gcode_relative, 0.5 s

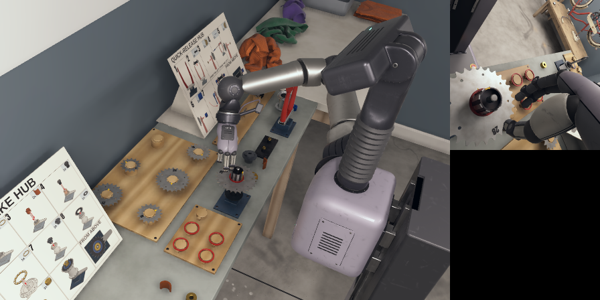R 367 -157 984, 4 -10 -99, -41 90 -11, 28, tips 13 19 104, 20 59 105, 5 60 105, -8 34 55. Base. Camera 67 703 1816, 26 -71 -66, -90 -42 10

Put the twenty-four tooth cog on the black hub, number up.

G91 G1 X61.7 Y32.5 Z-25.9 A-17.4 B-8.1 C8.1 S19.0
M100 (thumb) 0.1 2.6 -0.4
M100 (index) -0.2 -4.2 -0.3
M100 (middle) 0.0 -4.6 -1.3
M100 (ring) 0.0 0.0 -1.0
